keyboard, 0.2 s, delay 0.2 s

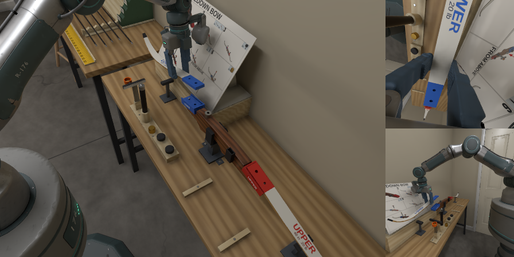R -13 638 823, 11 98 -19, 83 1 55, 36. Base. Camera 843, 2 76 66, 100 -3 0

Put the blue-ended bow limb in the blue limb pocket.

> d1 f10 s1 x10
